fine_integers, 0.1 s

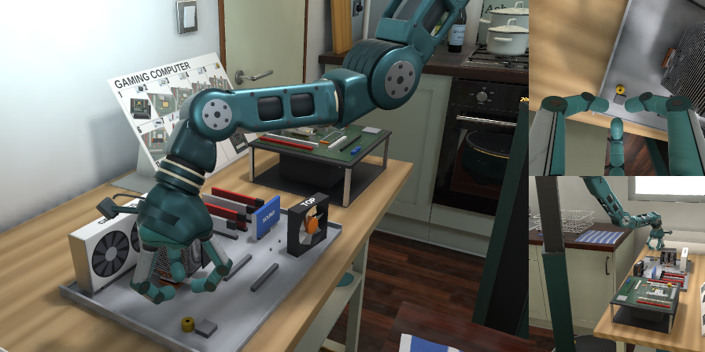R 543 239 84, -1 -1 -100, -65 -76 2, 26, tips 0 -21 137, 18 11 137, -18 11 136. Base. Camera 431 759 488, 0 -91 -41, -100 0 0
54270,23851,8396,29297,-10871,-94,2591,0,-2139,13688,1825,1054,13676,-1845,1065,13629,0,0,0

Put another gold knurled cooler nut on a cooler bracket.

54036,23182,5360,29434,-10972,-61,2564,0,-2103,13643,1830,999,13662,-1780,1034,13656,14,1,2
